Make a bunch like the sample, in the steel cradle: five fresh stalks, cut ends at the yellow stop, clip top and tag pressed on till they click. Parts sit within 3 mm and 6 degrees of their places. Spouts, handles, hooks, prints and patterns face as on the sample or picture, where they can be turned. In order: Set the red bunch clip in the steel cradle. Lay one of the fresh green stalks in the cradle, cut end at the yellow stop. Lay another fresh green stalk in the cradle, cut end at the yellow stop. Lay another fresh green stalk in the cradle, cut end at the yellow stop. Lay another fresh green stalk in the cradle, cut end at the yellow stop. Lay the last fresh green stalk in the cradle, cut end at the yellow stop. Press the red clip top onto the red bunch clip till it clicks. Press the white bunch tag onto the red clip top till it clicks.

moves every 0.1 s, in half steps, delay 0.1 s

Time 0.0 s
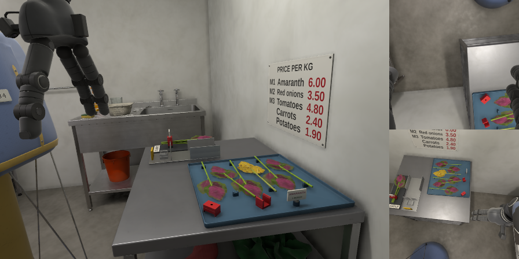C512 R441505339500600500507500600153t500408677i515590678m485590678e349381287

R497498503
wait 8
R502498504t500501500i500499500m500499500
R519504508500506500500t500509500i500491500m500491500e529520491
R540512515500512500500t500512500i500488500m500488500e553538484
R547518516500514500500t500511499i500489499m500489499e562546482
R542516515498514499500t500508499i500490499m500490499e554544483
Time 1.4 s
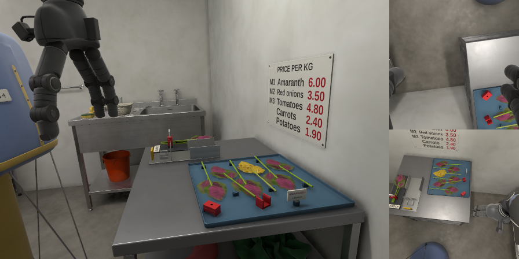C512 R448507341500600500513500599135t500420677i515578678m485578678e358386286

R522506511t500506500i500489500m500489500e530530486
Rt500506500i500488500m500488500
Rt500506500i500488500m500488500
R496496502t500507500i500488500m500488500
Rt500508500i500488500m500488500
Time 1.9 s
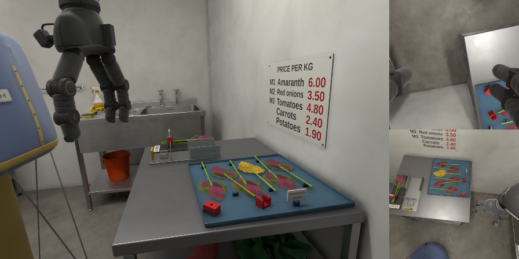C512 R451508342501600499517501599107t500430677i515560678m485560678e362389284

Rt500509500i500488500m500488500
R499496504t500509500i500488497m500488497
Rt500509500i500488491m500488491
Rt500510500i500487485m500487485
Rt500510500i500495493m500495493
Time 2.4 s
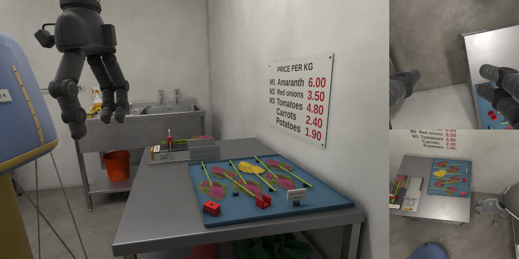C512 R451508343501600499517501599073t500444677i515539669m485539669e362389285

Rt500511496i500496493m500496493
Rt500512489
Rt500512484
Rt500508495i500498498m500498498
Rt500505503i500494498m500494498
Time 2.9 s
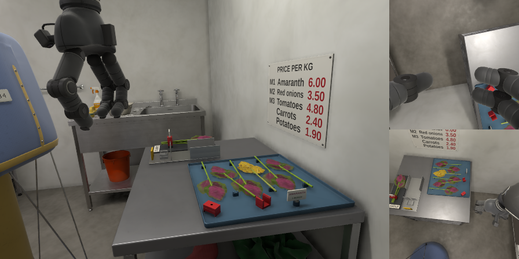C512 R451508342501600499517501599050t500463664i515535662m485535662e362389285

Rt500497504i500501500m500501500 B501500501
Rt500499494 B508500503
Rt500500492 B519499507
B531499510
B540499514
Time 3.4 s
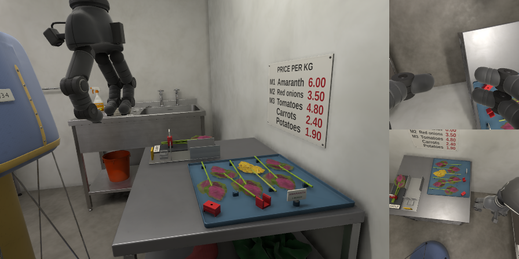C512 R459508345501600499515500599050t500463660i515535662m485535662e373389285

B545499516
B548498517
B545498516
B540499514
B531500511
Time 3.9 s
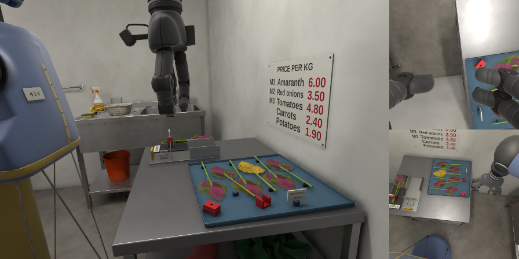C512 R489509352500600499509501600050t500463660i515535662m485535662e404389288

B520500507
hold
hold
hold
hold
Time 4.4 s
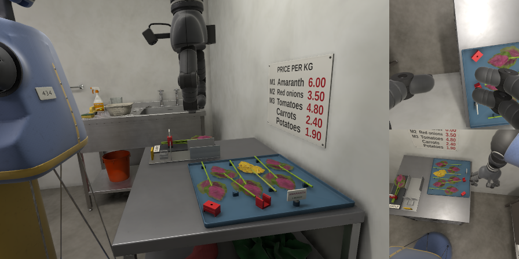C512 R494508354501600499508500600050t500463660i515535662m485535662e410389288

hold
R503500503
R496496502
R493494499
R494494498
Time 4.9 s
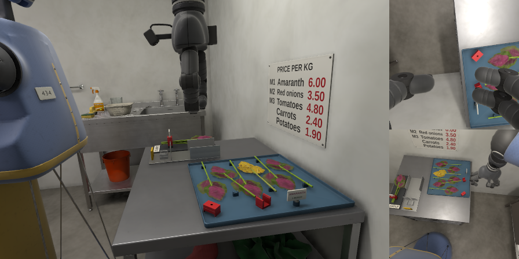C512 R494508354501600499508501600050t500463660i515535662m485535662e410389288

R498494496501502498500
R500496494501504498500
R498496490
R498494487501504498500e488504490
R497494485501504498500e485504487
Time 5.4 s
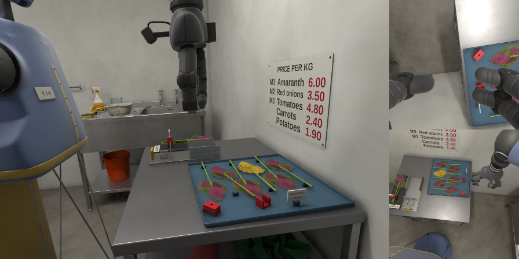C512 R494508351502600500511499599050t500463660i515535662m485535662e408390286

R496492483501506498500e485506484
R496492483501506498500e483508483
R496494480504506498500e480508483
R495494478504506498500
R497492476503506497500
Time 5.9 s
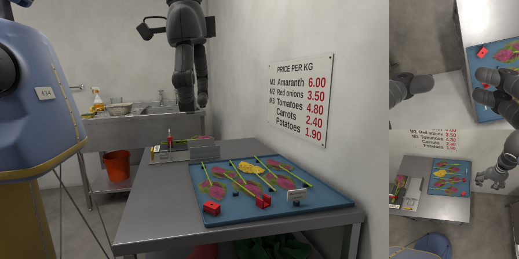C512 R494506345503600503516496599050t500463660i515535662m485535662e402391282

R495494475503508497500
R496494473504508498500e476512479
R495492472504508498500e473510480
R493492471504510498500e471512478
R492494469504510498500e470516474
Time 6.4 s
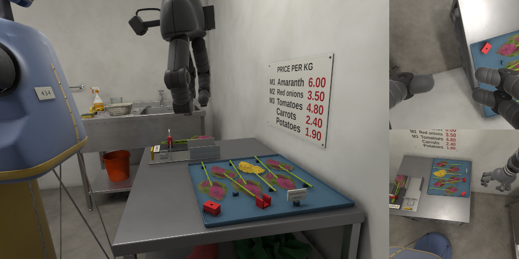C512 R493505338506600507523492597050t500463660i515535662m485535662e395394277

R492496469505510497500e470520474
R492498467505510497500e468522470
R492498467507510498500e466522472
R490498465507510498500e466524472
R489500467507510498500e465528470
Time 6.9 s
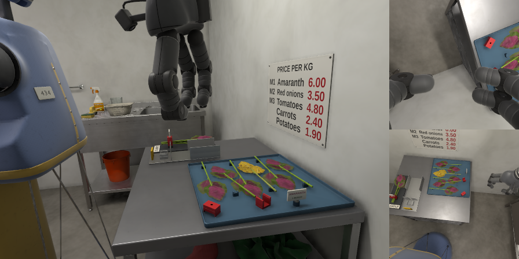C512 R491506328508599513532485594050t500463660i515535662m485535662e386398270

R490502468508510496500e465530470
R490504468508510496500e465532470
R489504467508512499500e466534469
R488506468508512499500e468538470
R489510470510510498500e465540470
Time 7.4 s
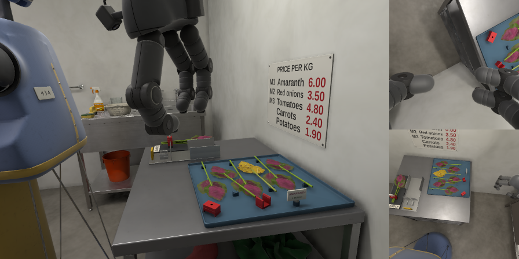C512 R489507319512597520541477588050t500463660i515535662m485535662e376407262

R489512472510510498500e465542470
R489512472510510498500e468544470
R489516475513510498500e468548470
R490518478513510498500e469550471
R490520481513510498500e474556472
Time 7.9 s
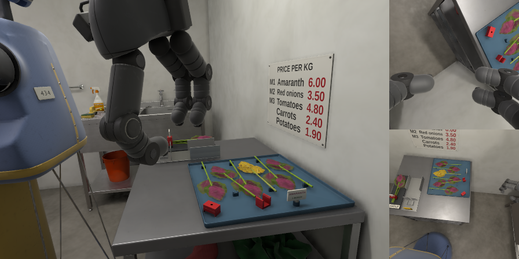C512 R487512311516594529548466581050t500463660i515535662m485535662e367418255

R493522484511510499500e474556472
R493524486514508499500e477558475
R495524490514508499500e480560475
R495526493514508499500e481562476
R497530497514508499500
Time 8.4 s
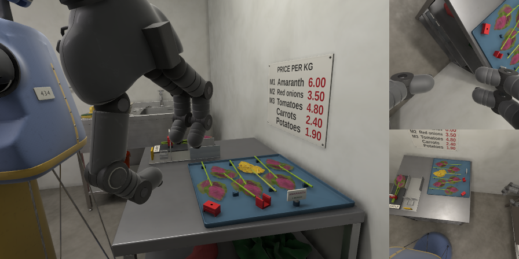C512 R486519307520590540554456572050t500463660i515535662m485535662e360433248

R499532502514506499500
R500532506516506500500
R504532511516506500500
R505534515516506500500e496568483
R506532518516504500500e503570487
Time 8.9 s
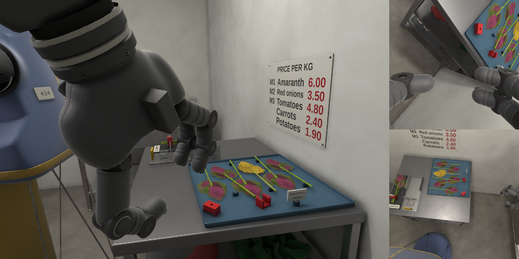C512 R487528309523583551558446562050t500463660i515535662m485535662e358450243

R507532522514504502500e506572487
R509534523514504502500e512568492
R512534526514504502500e511560493
R512534529513504503500e515560495
R512532532512504505500e520560496
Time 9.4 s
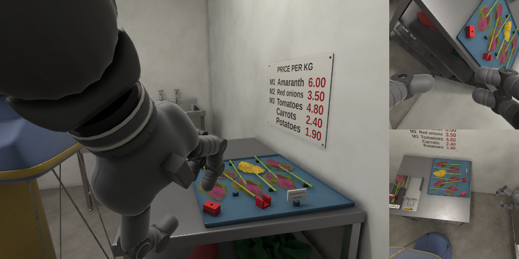C512 R490538315523576561561440552050t500463660i515535662m485535662e361468241

R516530534512504505500e524558497
R516532537510504506500
R517530538510504506500
R517530538509504508500
R519528540509504508500e533544504
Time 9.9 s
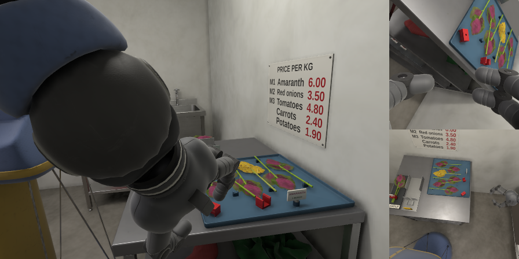C512 R495547324521571568566439543050t500463660i515535662m485535662e369483241

R519526542508504509500e536538507
R521524547508504509500e540538508
R520526551506502508500e545540509
R520522551506502508500e545532509
R521520552505500510500e549530513
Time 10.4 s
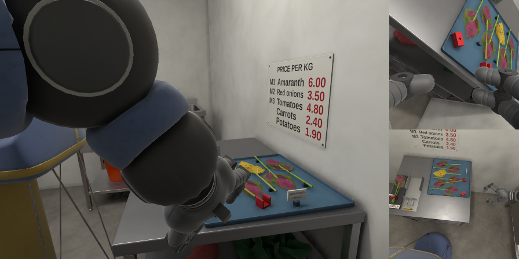C512 R500555336517567572572442537050t500463660i515535662m485535662e379493243

R521518555504500508500e551528514
R520516557504500508500e552526516
R520516557502500510500e554522517
R520514557501498508500e553518518
R520512559499498507500e558518521
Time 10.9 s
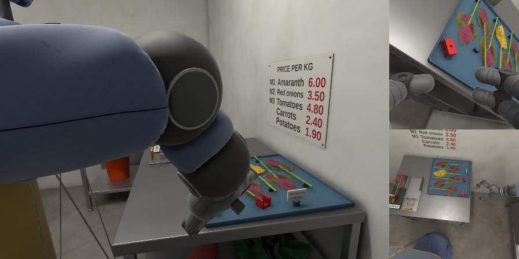C512 R506560350510566574577447536050t500463660i515535662m485535662e394499248

R519508558499498507500e558510521
R517506557499498507500e558504521
R517506557498498509500e559504524
R516506555496498507500e556502524
R517504554495498506500e556492524
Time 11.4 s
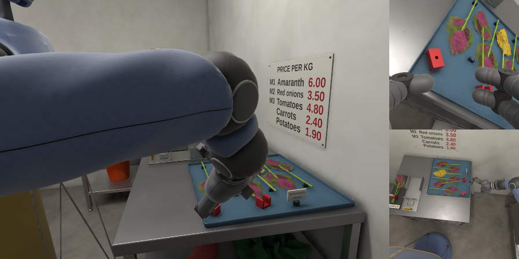C512 R512563365504568573580454539050t500463660i515535662m485535662e410500254

R517502554495498506500e557488525
R516500553495496506500e556486527
R513500550494496508500e559486529
R514498546492498506500e555482528
R515498544490498505500e553480530
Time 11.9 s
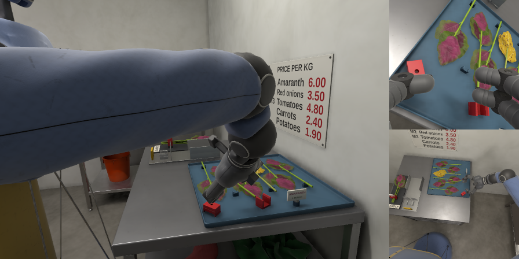C512 R516564378497571570582461543050t500463660i515535662m485535662e425496261

R513496543490498505500e551478530
R512496542489498504500e552476531
R513496537489498504500e545470530
R513494534489498504500e547470532
R512494532487498502500e544464532
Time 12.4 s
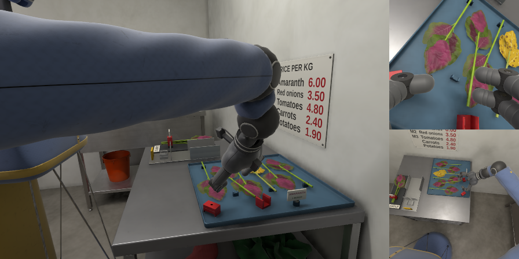C512 R520564388493577563582469548050t500463660i515535662m485535662e438489269

R512496529487498502500e542464533
R512494526487500502500e538460532
R511494525486500501500e541460532
R510496519486500501500e538464530
R511492518487500500500e532460530
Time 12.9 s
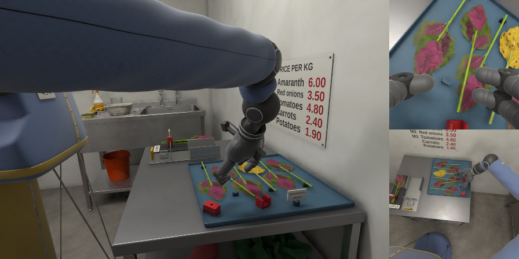C512 R524564394490584554582476551050t500463660i515535662m485535662e449479278

R511494515486500501500e534460531
R511494512484500500500e533460536
R509492508484500500500e528456532
R509492505484502500500e525454532
R510492503484502500500e525458532
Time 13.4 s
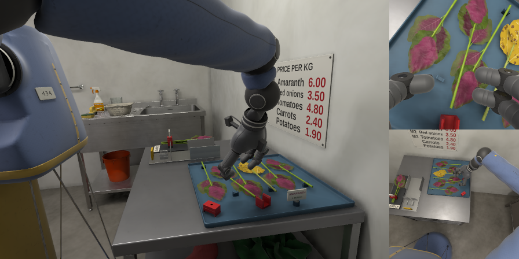C512 R527563396490590543583483553050t500463660i515535662m485535662e456467286

R510494501484502500500e526464535
R511492499486500498500e521460531
R511492496484502497500e520460532
R510490495484502497500e518462531
R511488493486502498500e517458533
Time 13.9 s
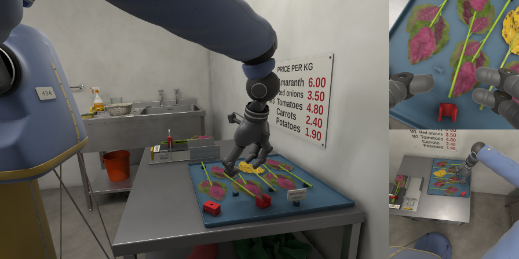C512 R530562394492595531584490554050t500463660i515535662m485535662e461456294

R511488491486502498500e515462531
R511488491486502498500e514464530
R509488489486502498500e512466529
R509486489487502497500e511466528
R510484488487504497500e509468526
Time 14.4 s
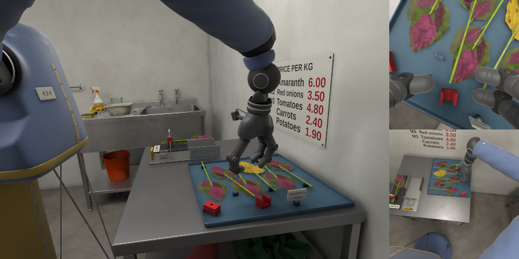C512 R534559391494598520585495553050t500463660i515535662m485535662e464445301

R510486488487504497500e509470526
R509486489488502495500e508472525
R509486489490502497500e506474521
R509484489490502497500e506478521
R508486488491502498500e504480520
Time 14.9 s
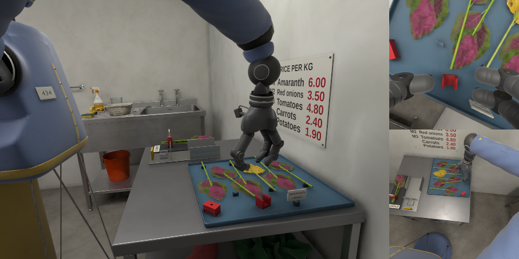C512 R537556387497599510586498551050t500463660i515535662m485535662e465437307

R506486490491502498500e504480520
R505486491491502498500e504482517
R506486492493502496500e505488515
R505488491494502498500e502488513
R504490493494502498500e502488513
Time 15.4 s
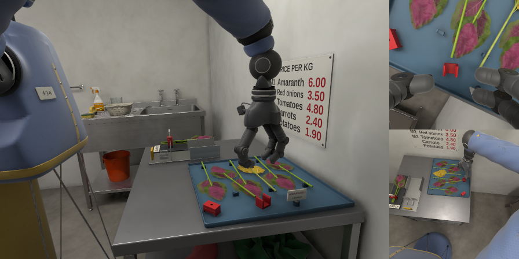C512 R539553384499600504587499550050t500463660i515535662m485535662e465432310

R501490496494502498500e504492511
R500490497e505496510
R500492497497500500500e504496508
R501494498497500500500
R500496500
